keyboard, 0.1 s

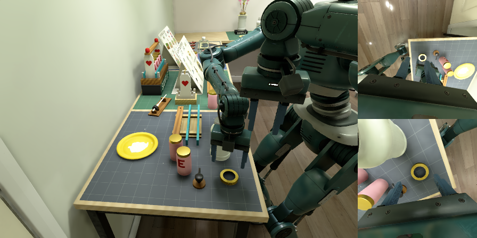R 134 486 486, 0 100 0, 93 0 -37, 82. L 167 263 361, -1 100 0, -93 -1 36, 38. Base. Camera 1316, -3 54 84, 100 5 0

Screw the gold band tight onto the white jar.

R> f1
